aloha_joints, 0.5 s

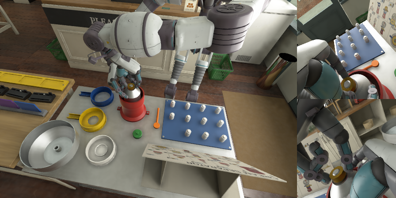R joints 9 42 4 121 -104 43 -145, 574 -236 171, 12 86 -50, 99 -13 1, 49, tips 25 12 153, 24 106 155, 9 56 79. L joints 110 -11 -101 74 100 -115 -166, 575 -228 214, 0 0 -100, 30 -95 0, 18, tips 22 -32 153, 23 -85 155, 9 -56 78. Torso joints 486. Camera 1017 26 712, -60 -22 -77, -37 93 3
[1.921, -0.198, -1.768, 1.289, 1.737, -2.011, -2.897, 0.16, 0.022, -0.032, 0.153, 0.023, -0.085, 0.155, 0.009, -0.056, 0.078, 0.151, 0.726, 0.076, 2.120, -1.824, 0.743, -2.524, 0.41, 0.025, 0.012, 0.153, 0.024, 0.106, 0.155, 0.009, 0.056, 0.079, 0.486]

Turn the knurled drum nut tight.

[1.920, -0.198, -1.768, 1.283, 1.738, -2.011, -2.893, 0.19, 0.022, -0.028, 0.153, 0.022, -0.088, 0.155, 0.009, -0.055, 0.084, 0.153, 0.725, 0.069, 2.114, -1.827, 0.747, -2.526, 0.28, 0.020, 0.018, 0.153, 0.023, 0.098, 0.155, 0.009, 0.056, 0.079, 0.485]
